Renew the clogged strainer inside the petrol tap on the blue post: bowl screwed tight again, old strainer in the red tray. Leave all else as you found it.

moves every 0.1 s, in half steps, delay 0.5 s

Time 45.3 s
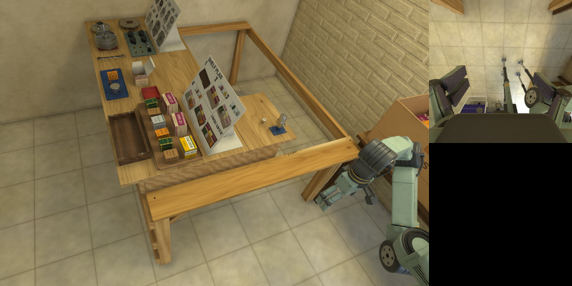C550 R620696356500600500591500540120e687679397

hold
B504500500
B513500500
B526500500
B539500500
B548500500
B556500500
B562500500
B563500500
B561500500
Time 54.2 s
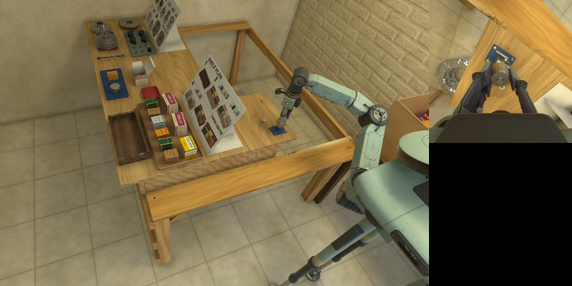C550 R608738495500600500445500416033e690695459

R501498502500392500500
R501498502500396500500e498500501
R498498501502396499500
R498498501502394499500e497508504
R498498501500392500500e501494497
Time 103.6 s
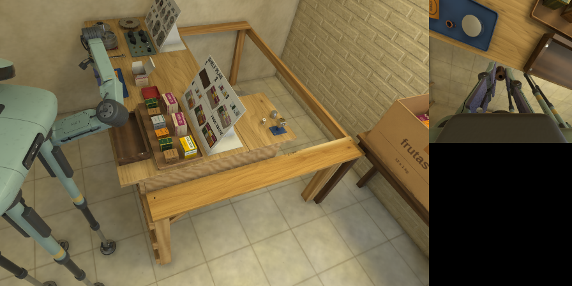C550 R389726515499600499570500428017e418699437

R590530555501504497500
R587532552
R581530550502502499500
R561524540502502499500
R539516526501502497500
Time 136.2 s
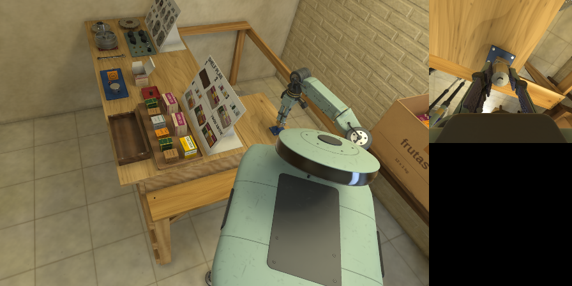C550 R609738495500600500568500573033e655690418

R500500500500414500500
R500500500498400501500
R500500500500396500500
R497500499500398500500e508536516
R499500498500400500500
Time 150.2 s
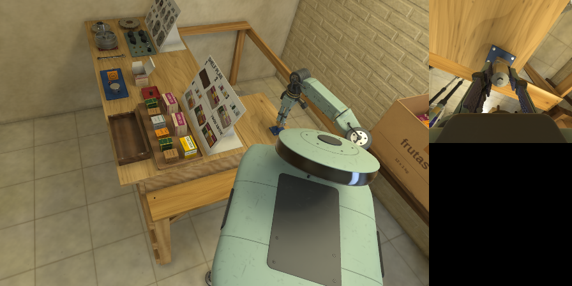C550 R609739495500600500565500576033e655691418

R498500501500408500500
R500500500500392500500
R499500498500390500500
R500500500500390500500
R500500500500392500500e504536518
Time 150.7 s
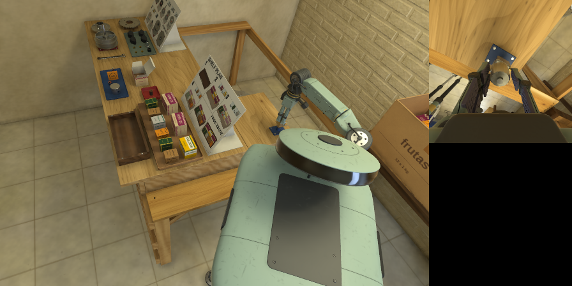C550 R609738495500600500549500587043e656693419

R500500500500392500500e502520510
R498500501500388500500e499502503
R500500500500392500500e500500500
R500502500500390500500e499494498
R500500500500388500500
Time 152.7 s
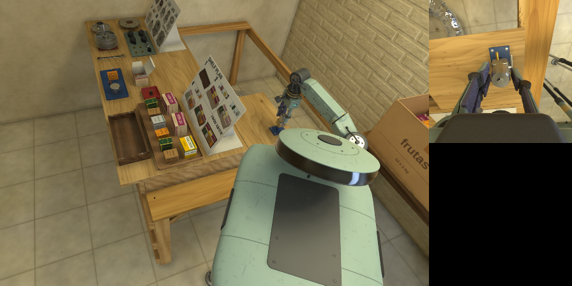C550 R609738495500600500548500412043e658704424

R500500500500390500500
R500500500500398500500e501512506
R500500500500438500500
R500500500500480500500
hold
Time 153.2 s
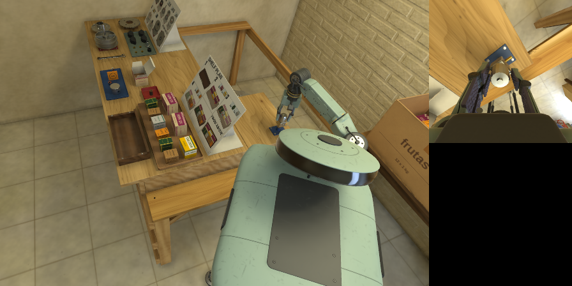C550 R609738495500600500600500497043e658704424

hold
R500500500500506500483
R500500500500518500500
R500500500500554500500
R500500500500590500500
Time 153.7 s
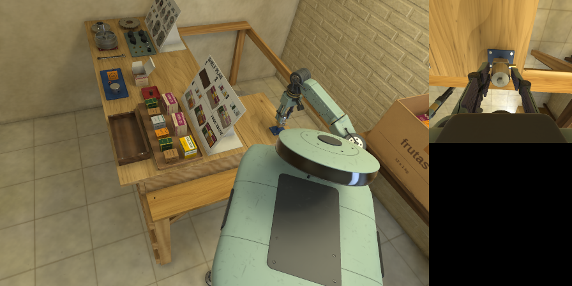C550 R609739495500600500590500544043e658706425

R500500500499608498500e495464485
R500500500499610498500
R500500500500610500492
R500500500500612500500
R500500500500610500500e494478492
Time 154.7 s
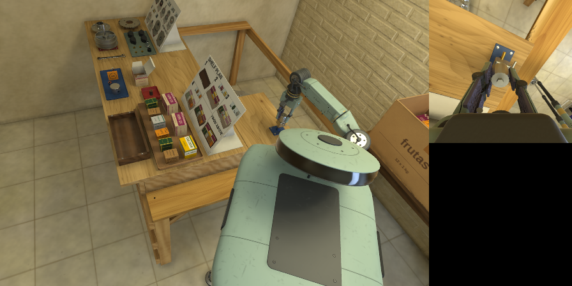C550 R609739495500600500556500417033e656695420

R503500501499612498500e498498501
R503500501499610498500e499502503
R503500501500612500500e498498501
R502500499500608500500e500500500
R502500499500610500500e500500500
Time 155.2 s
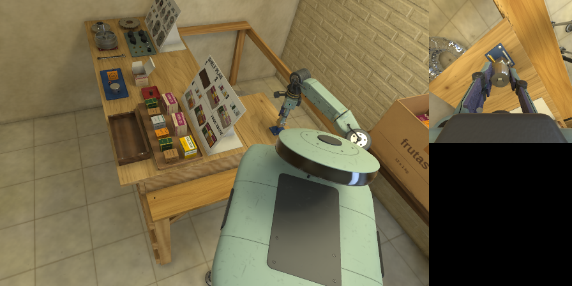C550 R608739495500600500457500410033e656694419

R502500499500610500500e501504502
R502500499500612500500e500500500
R502500499498610501500e501502502
R502500499498610501500e500500500
R502500499500610500500e501504502
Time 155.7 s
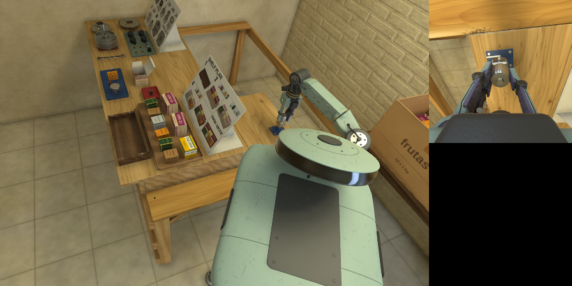C550 R608739495500600500400500490033e656694419

R502500499500610500500e500500500
R502500499500608500500e501502502
R502500499500608500500
R502500499500610500500e500500500
R502500499500612500500e500500500
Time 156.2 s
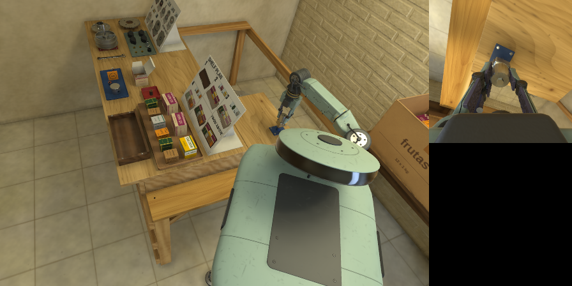C550 R608739495500600500443500582033e656695420

R502500499498602501500
R502500499500564500500
R502500499499522498500
hold
hold
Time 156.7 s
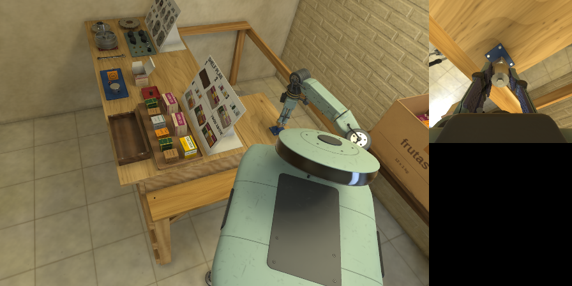C550 R609739495500600500541500591033e656694419

R502500499500494500510
R502500499500482500500
R500500500500448500500
R498500501500414500500
R500500500500400500500
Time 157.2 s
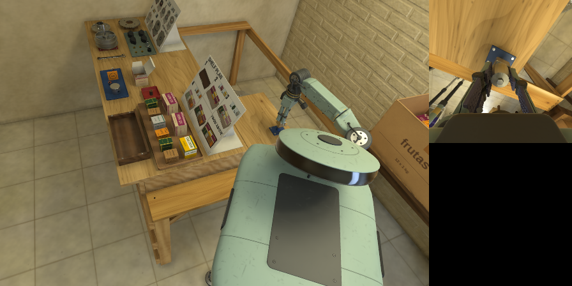C550 R609739495500600500565500576033e655691418

R500500500500398500500e508536516
R500500500500398500500
R500500500500398500500
R500500500500400500500
R497500499500398500500e500506504
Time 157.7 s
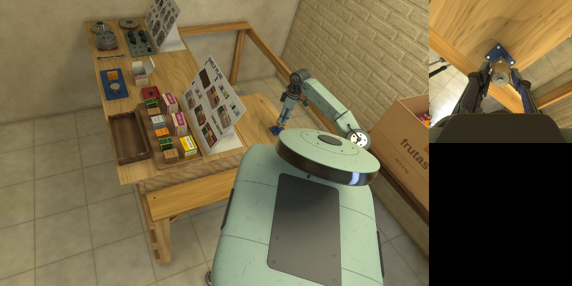C550 R609739495500600500515500599043e657696420

R500502500500396500500
R500500500500398500500e501506502
R500500500500398500500e498492496
R500500500502400499500
R500500500500398500500e500500500
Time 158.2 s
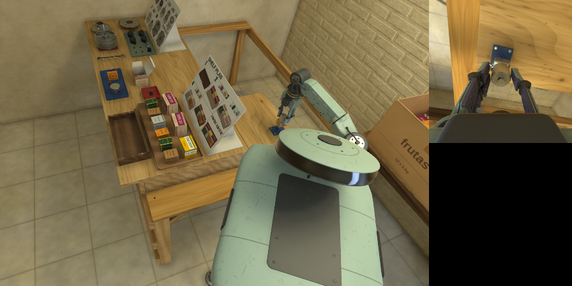C550 R609739495499600500427500569043e658703423

R500502500500398500500e499494498
R500500500500398500500
R500498500500398500500e500498500
R500500500500400500500
R499500498500404500500
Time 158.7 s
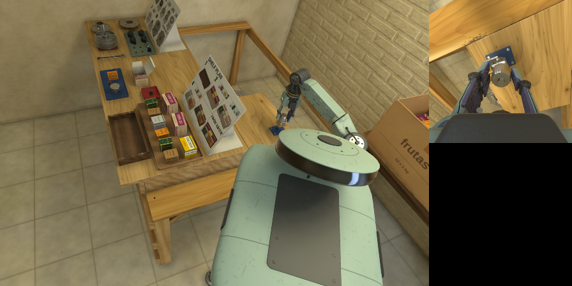C550 R609739495500600500402500479043e658703423

R500502500500442500500
R501500502500480500500
hold
hold
R500500500500508500460
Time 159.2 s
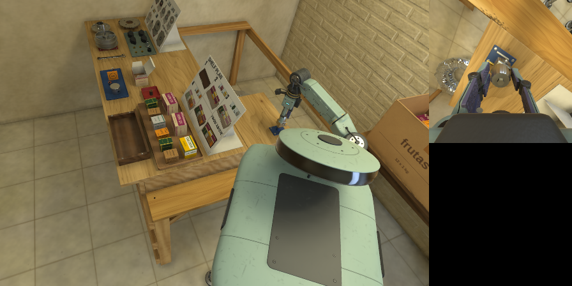C550 R609739494500600500460500408043e658705424

R500500500500518500460
R500500500500548500460
R500500500500578500464
R502500499500592500500
R502500499500596500500
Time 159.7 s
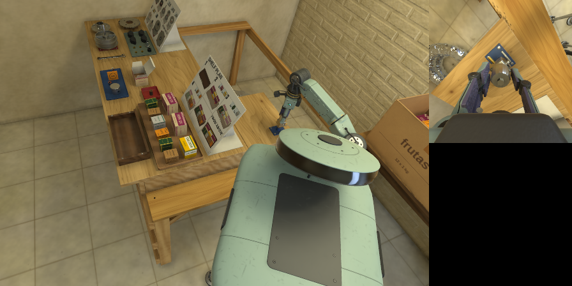C550 R609739495500600500467500406042e658705424

R500500500500596500500
R500500500500596500500
R502500499500594500500
R502500499500594500500e496486495
R502500499500596500500
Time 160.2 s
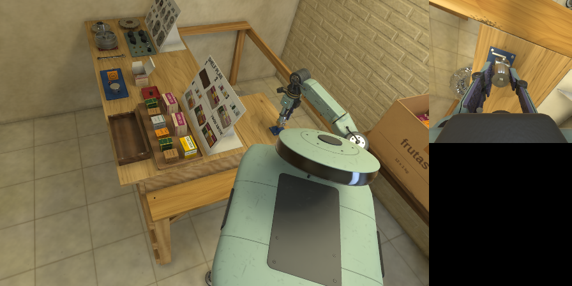C550 R609739495500600500414500448033e658700422

R502500499500598500500e498500501
R502500499500598500500e500506504
R503500501498594501500
R502500499500586500500e502504504
R502500499499580498500
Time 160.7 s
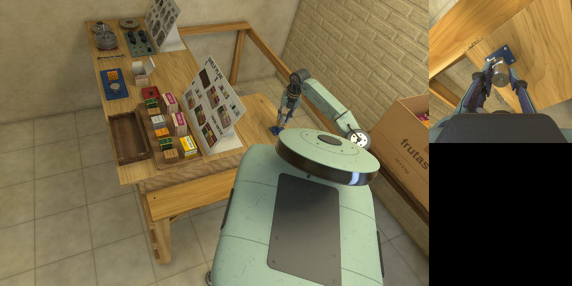C550 R608739495500600500406500534033e656694419

R503500501499568498500
R504500500500556500500e500502500
R504500498500542500500e506522508
R501500497500530500500
hold
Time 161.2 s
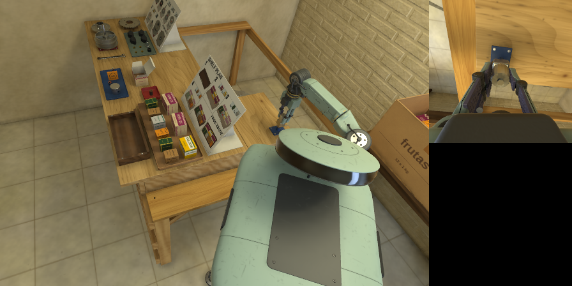C550 R608739495500600500462500592033e656694419

R499500498500506500500
hold
hold
R500500500498500501513
hold
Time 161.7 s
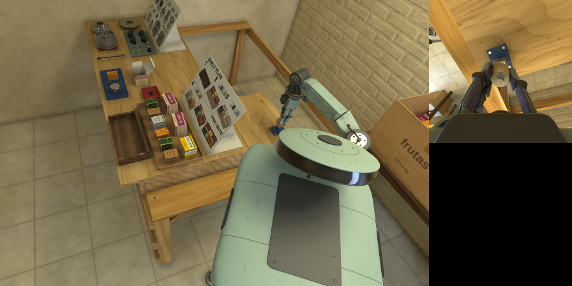C550 R609739495500600500495500600033e656695420

hold
hold
hold
hold
hold
hold
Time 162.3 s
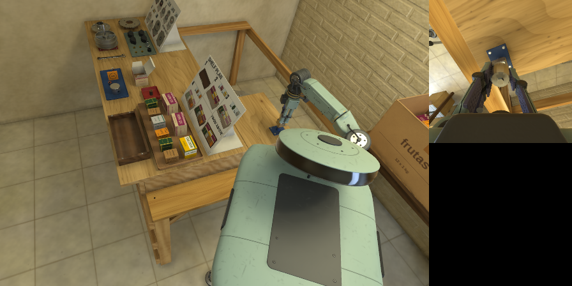C550 R609739495500600500496500600033e656695420

R500486500500500500538
R500464500
R498444496500500500540
R499436494502500499540
R496444482
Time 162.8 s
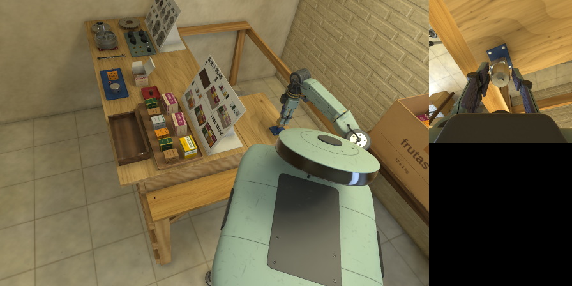C550 R609739495500600500496500600046e656695420

R494456463
R490472456e507490477
R492482464
R494492478
R498496490
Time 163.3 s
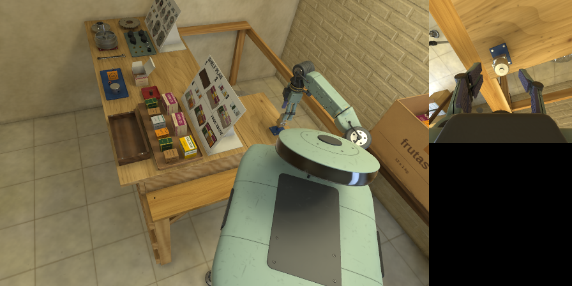C550 R608726493500600501496499600082e654689418

hold
hold
hold
hold
hold
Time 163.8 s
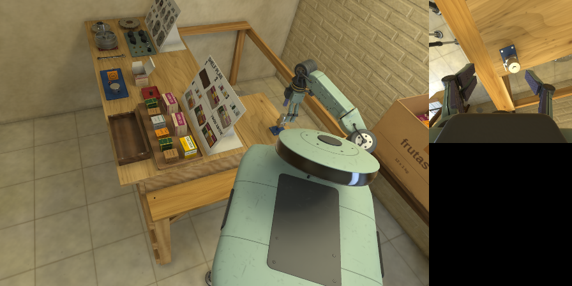C550 R607721485500600501496499600096e655687413

hold
hold
hold
hold
hold
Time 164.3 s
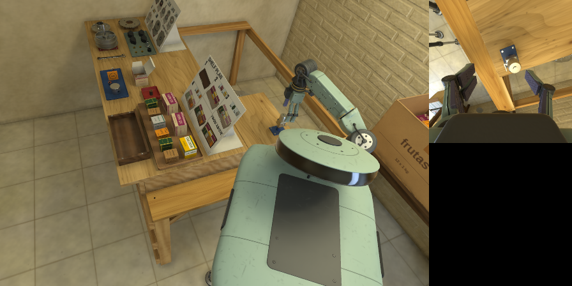C550 R607721485500600500496500600096e655687414

hold
hold
hold
hold
hold
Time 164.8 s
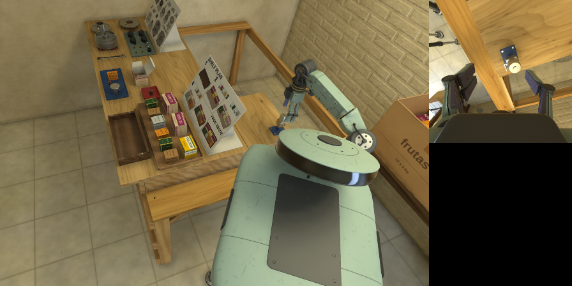C550 R607721485500600500496500600096e655687414

done
